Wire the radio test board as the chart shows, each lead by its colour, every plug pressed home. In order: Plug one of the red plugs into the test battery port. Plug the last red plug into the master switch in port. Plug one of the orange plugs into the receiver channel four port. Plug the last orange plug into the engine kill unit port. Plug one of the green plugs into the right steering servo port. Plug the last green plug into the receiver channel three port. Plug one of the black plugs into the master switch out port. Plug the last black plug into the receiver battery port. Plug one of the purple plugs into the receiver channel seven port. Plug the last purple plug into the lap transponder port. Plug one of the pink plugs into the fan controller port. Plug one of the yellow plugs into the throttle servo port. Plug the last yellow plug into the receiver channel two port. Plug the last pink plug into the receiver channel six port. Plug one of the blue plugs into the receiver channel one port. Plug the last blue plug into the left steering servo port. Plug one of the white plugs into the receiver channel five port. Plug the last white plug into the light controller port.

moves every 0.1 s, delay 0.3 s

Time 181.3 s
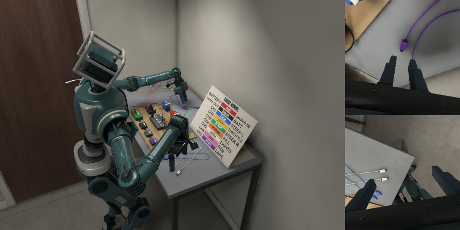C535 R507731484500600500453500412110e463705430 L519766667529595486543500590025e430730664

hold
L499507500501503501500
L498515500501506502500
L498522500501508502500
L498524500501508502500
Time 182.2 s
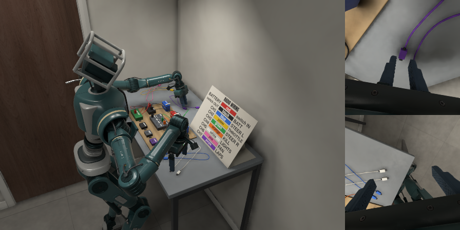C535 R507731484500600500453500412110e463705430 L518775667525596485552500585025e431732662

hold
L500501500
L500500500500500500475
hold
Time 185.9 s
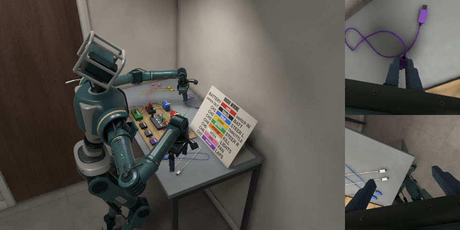C535 R507731484500600500453500412110e463705430 L519769680513598512457517411013e438716663

hold
L500502501503515503500
L501504502507529505500
L501505502508535506500
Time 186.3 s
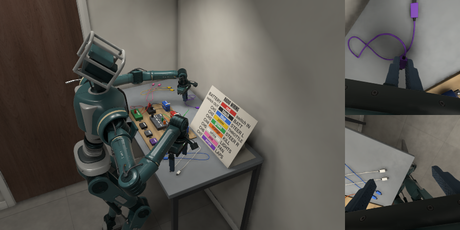C535 R507731484500600500453500412110e463705430 L519769680513598513451517415013e438716663

L500505501508535507500
L500506501507535508500
L500506501507535508500
L500506501507535508500
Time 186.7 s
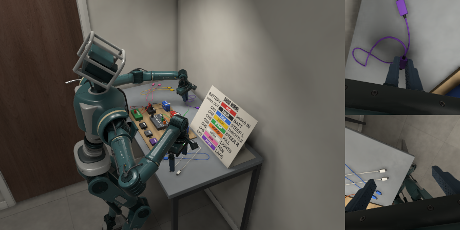C535 R507731484500600500453500412110e463705430 L520771681511598517420519443013e439715662

L500506501508534509500
L500507500507532509500
L501507500506529508500
L500509501504521506500
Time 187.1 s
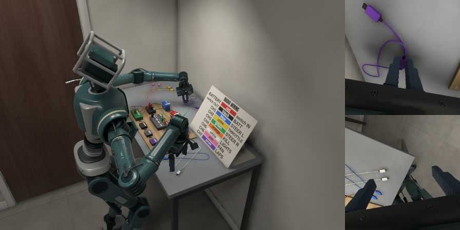C535 R507731484500600500453500412110e463705430 L520774682509597523401510498013e440715661

L500510501502512504500
L500508500501505501500
L500505499500502500512
hold
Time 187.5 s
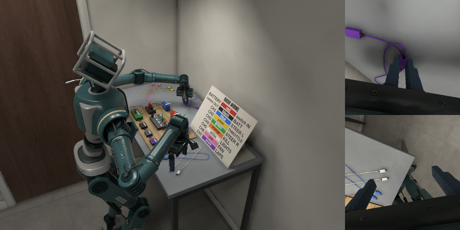C535 R507731484500600500453500412110e463705430 L520777682508596527404500528013e441716660

hold
hold
hold
hold
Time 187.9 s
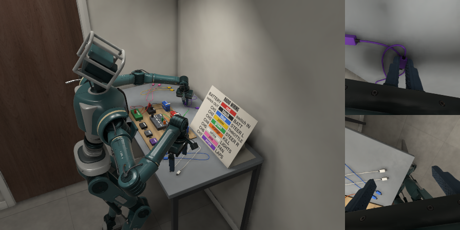C535 R507731484500600500453500412110e463705430 L520778682508596527405500531013e441716660

hold
hold
hold
L500494499502500499500e498500503
L500488499505500498500e494498506
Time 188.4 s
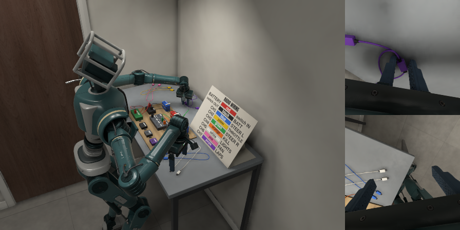C535 R507731484500600500453500412110e463705430 L520779682508596527405500531025e441716660

L499482498514500495500e489496511
L498480496523500492500
L498480493527500491500
L498481493526500491500
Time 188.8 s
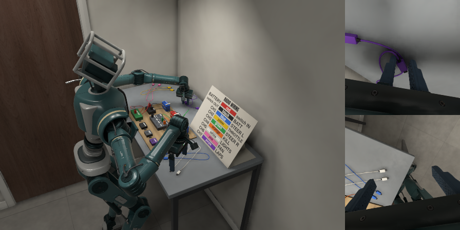C535 R507731484500600500453500412110e463705430 L520775682510594532405500531025e438715663

L498486494521500493500
L498492496514500495500
L500496497
L500498499502500499500
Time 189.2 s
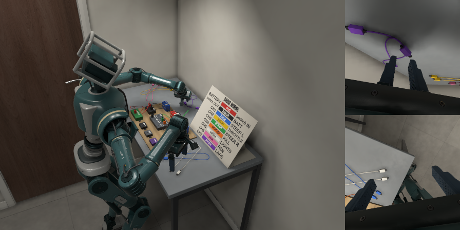C535 R507731484500600500453500412110e463705430 L519767679521574564405500531025e437714665

hold
hold
L502500499499503501500
L505498497498508502500
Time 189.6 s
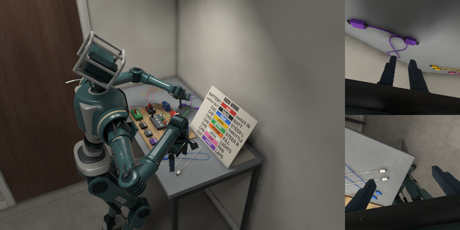C535 R507731484500600500453500412110e463705430 L518765678524567571405500531025e437713665

L509496495497516503500
L512495492496524503500
L514493492495529503500
L515493491496532502500
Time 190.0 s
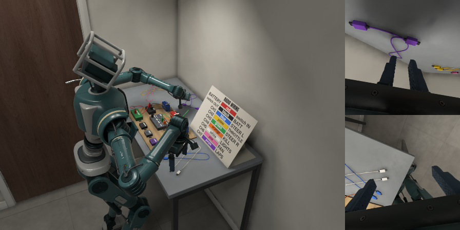C535 R507731484500600500453500412110e463705430 L520765677528568567408499539025e435712666

L515493490497533500500
L515494490499533499500
L516496491500533497500
L515500492501532496500
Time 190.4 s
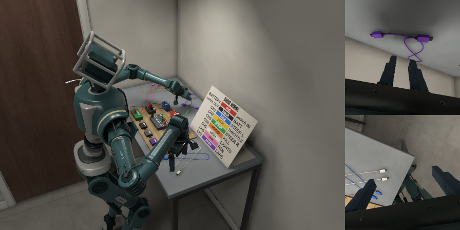C535 R507731484500600500453500412110e463705430 L526762674550573546433499574025e427709672

L512508494501529495500
L508512497502526494500
L505512499502517495500
L503508500501508497500
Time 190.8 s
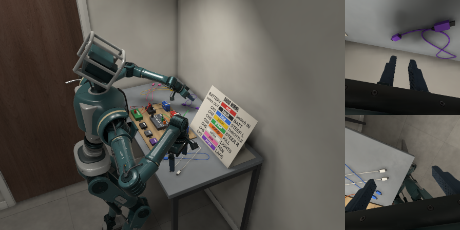C535 R507731484500600500453500412110e463705430 L533761670569570518474500597025e422709675

L502504499500503499500
hold
L500500501
hold
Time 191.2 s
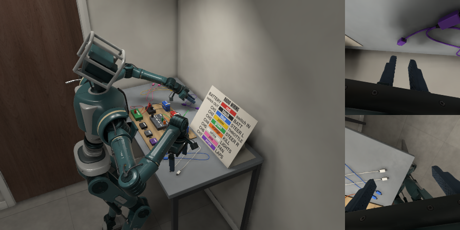C535 R507731484500600500453500412110e463705430 L535765669575566504495499600025e421711675

hold
L500498500496497500500
L500496500490492500500
L500494500480484500500
L500494499472477500500
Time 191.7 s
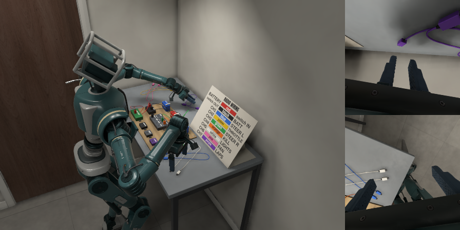C535 R507731484500600500453500412110e463705430 L535765670575566503494501600025e421711675

L500495500465471500500
L500496500460467500500
L500496500459466500500
L500497500458465501500
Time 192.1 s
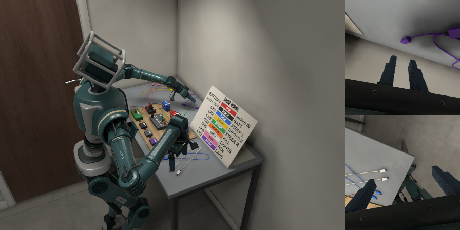C535 R507731484500600500453500412110e463705430 L535763669575566501464539585025e420713675

L500497500457465502500
L500497500458465502500
L500498499459465502500
L500498499459465502500
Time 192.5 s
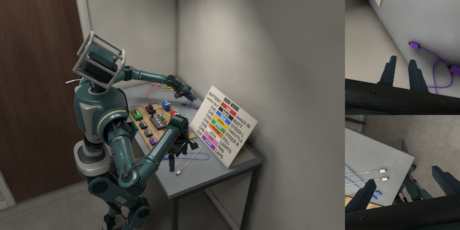C535 R507731484500600500453500412110e463705430 L535761670575566499437571530025e419717675

L500498500458465503500
L500498501458465503500
L500499501458465504500
L500500500458464504500
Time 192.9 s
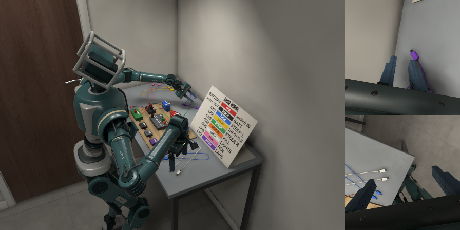C535 R507731484500600500453500412110e463705430 L535760669575566496440564452025e419721674

L500499500458464505500e502504498
L500499499459465505500
L500500500459465505500
L500501500458464506500
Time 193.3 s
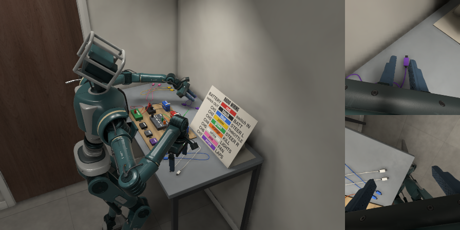C535 R507731484500600500453500412110e463705430 L535760669574567493484507401025e419724673

L500500500459464506500
L500500500458464507500
L500501500459465507500
L500502500459464508500
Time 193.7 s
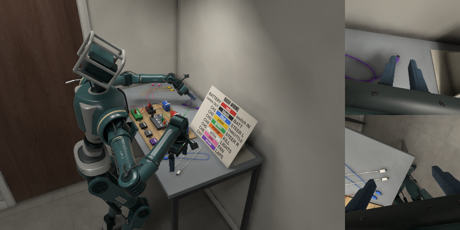C535 R507731484500600500453500412110e463705430 L535760669573567490530456415025e419726672

L500502500459464508500
L500502500459464508500
L500502500460465509500e501502498
L500502500459464509500
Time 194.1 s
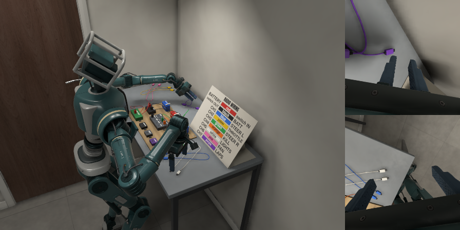C535 R507731484500600500453500412110e463705430 L535761669573568487567426490025e420729671

L500503500460464509500
L500504500460465510500
L500504500464468509500
L500505500469472508500
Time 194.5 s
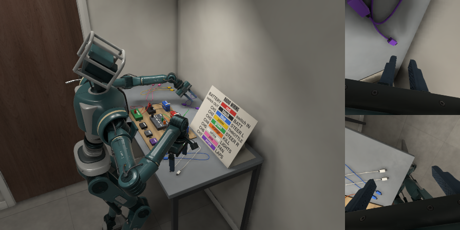C535 R507731484500600500453500412110e463705430 L534762669572568485559452564025e420731670

L500506500477480506500
L500504500486488503500
L500503500494494502500
hold
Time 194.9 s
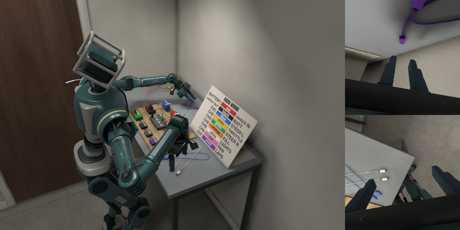C535 R507731484500600500453500412110e463705430 L535764669571568482530494595025e421733668

L500500500500500500500
hold
hold
L499495500
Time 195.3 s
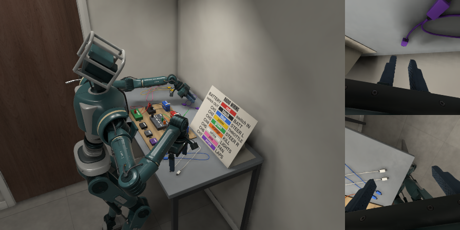C535 R507731484500600500453500412110e463705430 L534765669571568482524500597025e421733668

L498492500
L498493500
L500498500
L502504500
L502508499
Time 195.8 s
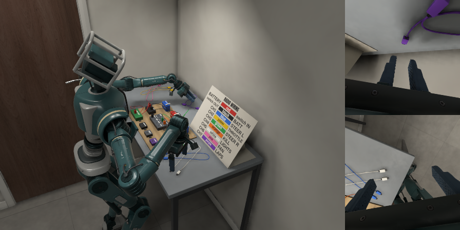C535 R507731484500600500453500412110e463705430 L534762669571568482524500597025e421733669

L501507499
hold
hold
L505506499500501500500
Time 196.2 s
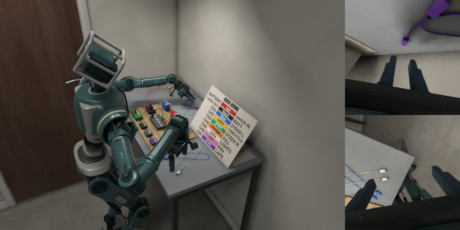C535 R507731484500600500453500412110e463705430 L534764669571568482524500597025e421733668

L511512497
L512520497500501500500
L510524497
L506523498500501500500
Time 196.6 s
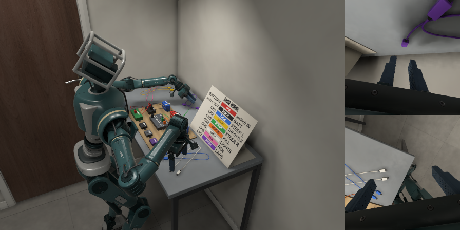C535 R507731484500600500453500412110e463705430 L537767669571568481525500597025e424734666

L503517499
L501510501
L500505500
L500502500
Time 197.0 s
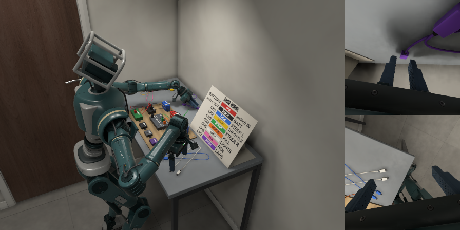C535 R507731484500600500453500412110e463705430 L540776668571568480527500596025e427736662

hold
hold
L500500500500500500475
hold
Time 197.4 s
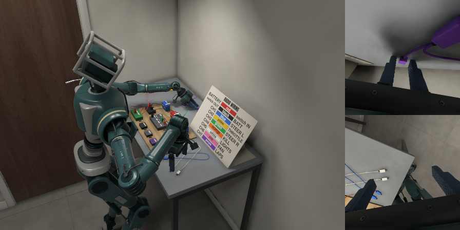C535 R507731484500600500453500412110e463705430 L540777668571568480527500596025e428737662

hold
hold
hold
hold
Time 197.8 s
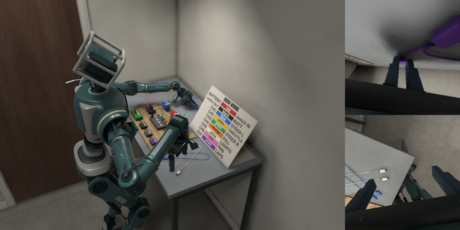C535 R507731484500600500453500412110e463705430 L540777668571568480527500596013e428737662

L499492500501501500500
L496484500503503500500
L492472498508510498500
L489463495514518497500
L487461492519524496500
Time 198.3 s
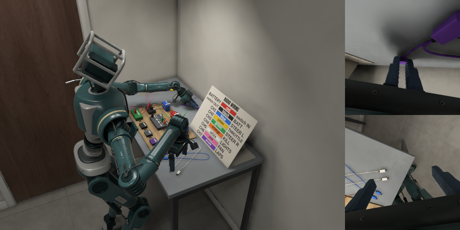C535 R507731484500600500453500412110e463705430 L539773668570568480530497595013e427736663

L487464489521528495500
L486466486521530494500
L485468484520529493500
L484471481520529492500
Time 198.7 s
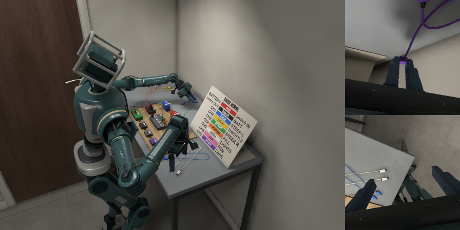C535 R507731484500600500453500412110e463705430 L533757664567570475560469574013e423730669

L484472479519530492500
L484476476519530492500
L483478473518530491500
L482483471518530490500
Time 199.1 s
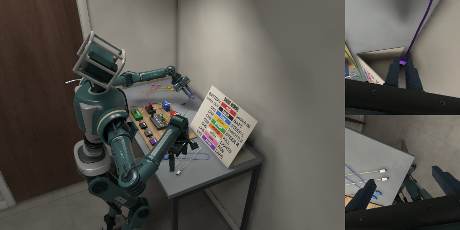C535 R507731484500600500453500412110e463705430 L527746657563571469577448536013e420725672

L482485470518530490500
L481489468517530489500
L481491468516530489500
L479495468516530488500
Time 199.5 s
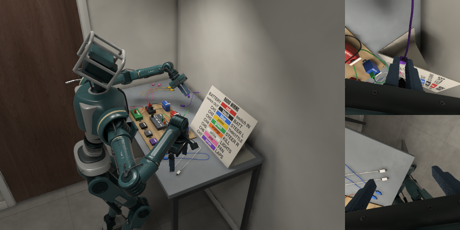C535 R507731484500600500453500412110e463705430 L519737643557573462571433478013e418722674

L479497469516530487500
L477499469515531487500
L475499471514531487500
L471499474514531486500
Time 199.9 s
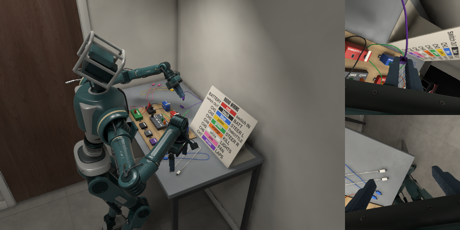C535 R507731484500600500453500412110e463705430 L510735629551573456540434436013e416722675

L469500477513530486500
L468501480512530485500
L466503483512531485500
L465505486512530484500
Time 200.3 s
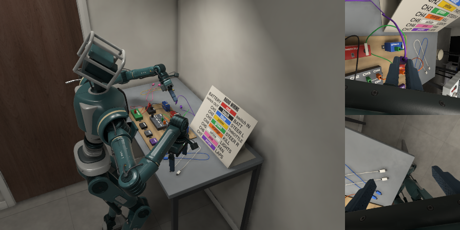C535 R507731484500600500453500412110e463705430 L500735619545574450499444417013e412723676

L465508488511530483500
L469515490510530484500
L473523491510531483500
L483531492509530483500
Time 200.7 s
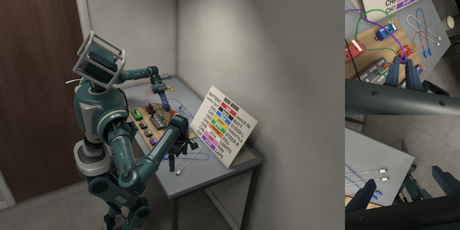C535 R507731484500600500453500412110e463705430 L485737613539573444451466420013e403725678

L491537493508527484500
L497540493505519488500
L499538494503511493500
L501527496502505496500
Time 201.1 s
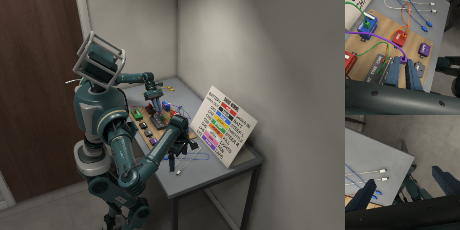C535 R507731484500600500453500412110e463705430 L477752609531573439414494450013e396730678

L501516498
hold
L500502500
hold
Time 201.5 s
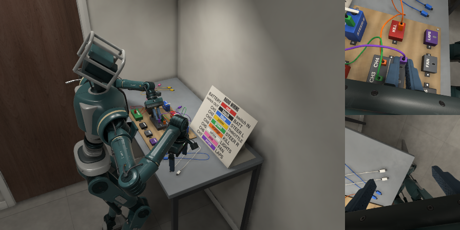C535 R507731484500600500453500412110e463705430 L477762607530573438410500456013e395734676

hold
hold
hold
hold
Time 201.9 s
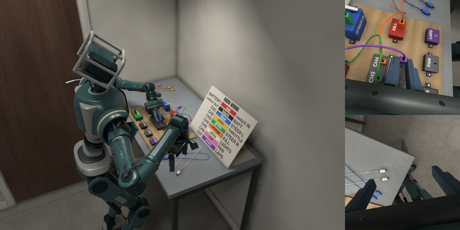C535 R507731484500600500453500412110e463705430 L477763607531573438410500456013e394735675

hold
hold
L498502501
L496506502
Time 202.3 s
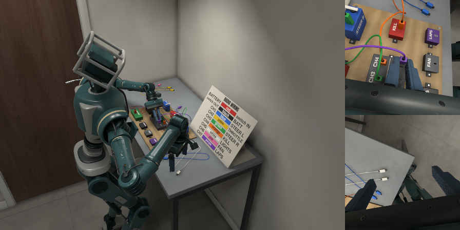C535 R507731484500600500453500412110e463705430 L477762607531573438410500455013e394735675

L496509503
L497509502501500501500
L499507501
L500507500
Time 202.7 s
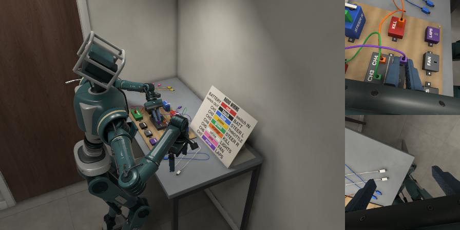C535 R507731484500600500453500412110e463705430 L476765608531573438410500456013e393735676

L500507500
L500507500500500500500
L500508500
L500508499
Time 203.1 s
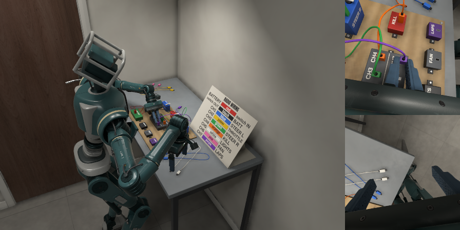C535 R507731484500600500453500412110e463705430 L476767608530573439410500456013e392735675

L500509499
L500507499
L500507500
L500509500
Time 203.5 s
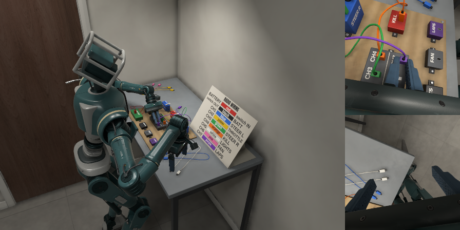C535 R507731484500600500453500412110e463705430 L476768608531573439410500456013e392736675

hold
hold
hold
L500501500501500501500
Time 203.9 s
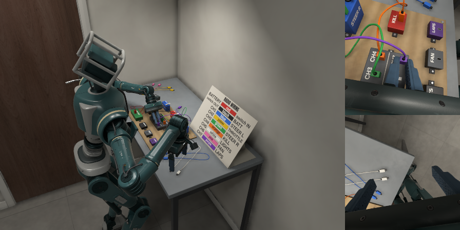C535 R507731484500600500453500412110e463705430 L475768608531572438410501456013e391736675

hold
hold
hold
hold
L500501500500500501512
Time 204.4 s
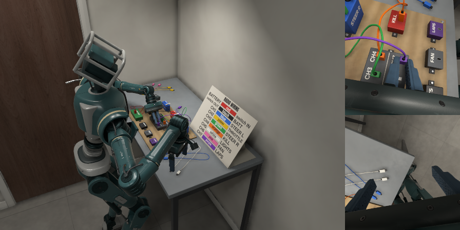C535 R507731484500600500453500412110e463705430 L476768608531573439410500456013e392736675

hold
hold
hold
L500500501
L498497505
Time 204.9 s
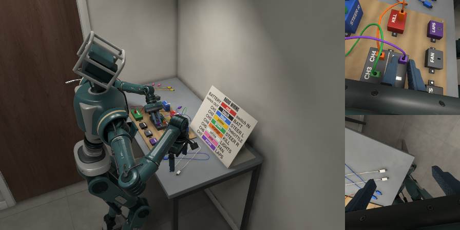C535 R507731484500600500453500412110e463705430 L475768608530573439410500456025e392736675

L495491512
L491480521
L490469527502501499500
L499460526510505495500
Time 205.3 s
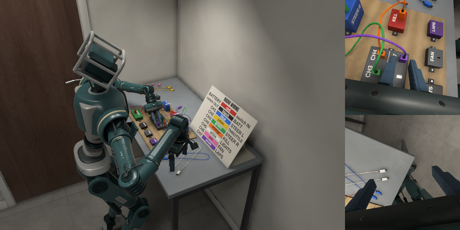C535 R507731484500600500453500412110e463705430 L474767610530573439410500456025e390734676

L512457524518509490500
L522466527523513488500
L527477535526515489500
L530486541528516490500
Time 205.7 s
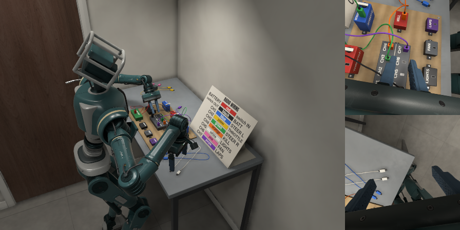C535 R507731484500600500453500412110e463705430 L474751621532578447408512462025e390726680

L531493542529517491500
L531499542529518493500
L531504542529518495500
L530509542529519497500
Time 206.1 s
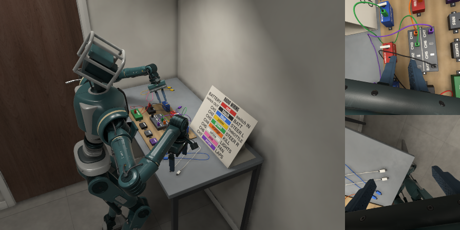C535 R507731484500600500453500412110e463705430 L486744637535590473406535494025e402721680

L529515541529519499500
L528522538529519501500
L525528534528518503500
L521534529527517504500
